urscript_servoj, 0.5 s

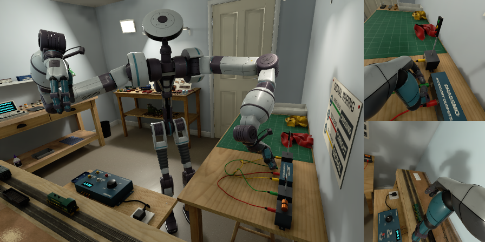R joints 24 74 25 121 77 -96 23, 503 -515 454, 0 0 -100, 100 0 0, 119, tips 21 -14 152, 30 130 154, 6 130 155. L joints 103 37 -125 96 -112 87 36, 690 328 27, 54 22 -81, 68 -68 27, 0, tips 25 -44 133, 28 -70 136, 9 -55 79. Torso joints 545. Base. Camera 1325 -326 616, -89 28 -35, 32 94 -8
servoj([0.4128, 1.2975, 0.4435, 2.1063, 1.3485, -1.6803, 0.4042]) # right
rq_move(0) # right
set_thumb([0.021, -0.014, 0.152]) # right
set_index([0.030, 0.130, 0.154]) # right
set_middle([0.006, 0.130, 0.155]) # right
servoj([1.7930, 0.6513, -2.1831, 1.6669, -1.9535, 1.5119, 0.6268]) # left
rq_move(255) # left
set_thumb([0.025, -0.044, 0.133]) # left
set_index([0.028, -0.070, 0.136]) # left
set_middle([0.009, -0.055, 0.079]) # left
set_torso([0.545])
set_base([0.000, 0.000, 0.0000])

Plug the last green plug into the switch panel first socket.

servoj([0.4158, 1.3036, 0.4340, 2.1055, 1.3497, -1.6744, 0.4079]) # right
servoj([1.7900, 0.6535, -2.1817, 1.6331, -1.9538, 1.4988, 0.5948]) # left
set_thumb([0.028, -0.063, 0.123]) # left
set_index([0.031, -0.051, 0.123]) # left
set_base([0.000, 0.000, 0.0001])
